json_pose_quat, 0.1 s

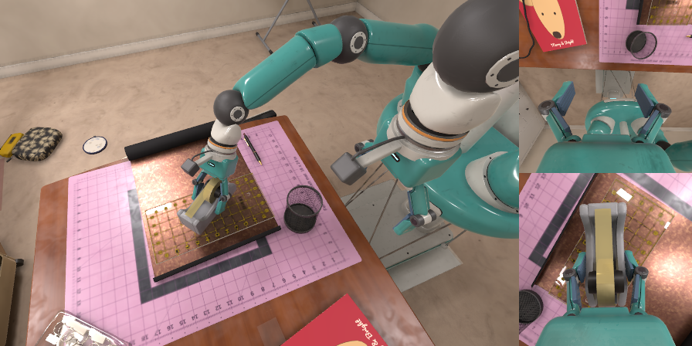R 758 -80 817, 42 31 -85, 59 -81 -1, 58. L 525 139 1041, 0 0 -100, 0 -100 0, 96. Camera 761 262 1383, -21 -54 -81, -93 36 0
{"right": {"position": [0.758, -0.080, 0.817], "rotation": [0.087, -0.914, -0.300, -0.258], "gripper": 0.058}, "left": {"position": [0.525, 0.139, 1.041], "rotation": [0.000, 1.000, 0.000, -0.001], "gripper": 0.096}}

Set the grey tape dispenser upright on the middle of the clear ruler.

{"right": {"position": [0.765, -0.078, 0.804], "rotation": [0.078, -0.921, -0.272, -0.266], "gripper": 0.048}, "left": {"position": [0.524, 0.138, 1.041]}}
